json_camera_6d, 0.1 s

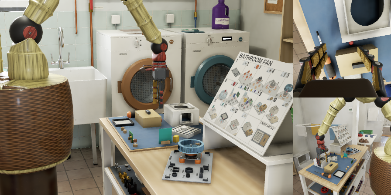R 61 26 2074, 0 97 24, 15 23 -96, 84. Base. Camera 616, 0 -97 -24
{"arm": {"position": [0.061, 0.026, 2.074], "rotation": [0.989, -0.037, 0.140, 0.145, 0.234, -0.961], "gripper": 0.084}, "base": [0.000, 0.000, 0.000]}

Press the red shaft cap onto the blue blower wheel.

{"arm": {"position": [0.060, 0.038, 2.077], "rotation": [0.989, -0.041, 0.140, 0.146, 0.240, -0.960], "gripper": 0.084}, "base": [0.000, 0.000, 0.000]}
